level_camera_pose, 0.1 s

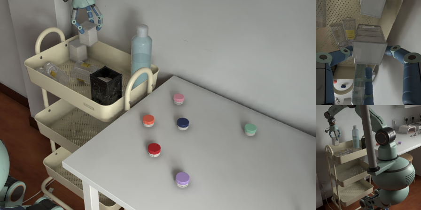R -225 673 1330, 21 98 -5, 81 -15 57, 58, tips 0 -39 146, 34 21 147, -28 17 145. Base. Camera 821, 4 62 78, 100 -6 0
R444668583521598495581485557058t500500500i500500500m500500500 B500500500

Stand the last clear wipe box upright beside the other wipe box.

R442668584522598495579486560044t500504499i496494499
